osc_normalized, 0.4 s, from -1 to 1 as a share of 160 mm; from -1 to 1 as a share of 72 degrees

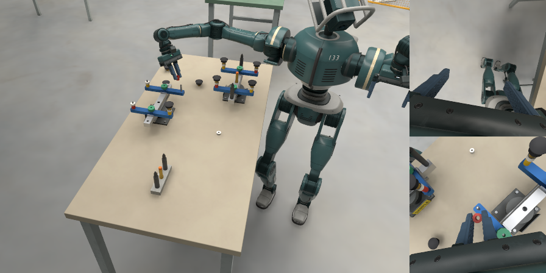R 318 -611 177, 14 47 -87, 96 -28 0, 17. L 289 300 344, 0 0 -100, 0 -100 0, 110. Base. Camera 1501 198 1065, -65 -36 -67, -49 87 1

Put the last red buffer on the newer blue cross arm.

[0.039, 0.133, -0.065, 0.000, 0.000, 0.000, 1.00, 0.000, 0.000, 0.000, 0.000, 0.000, 0.000, -1.00, 0.000, 0.000, 0.000]
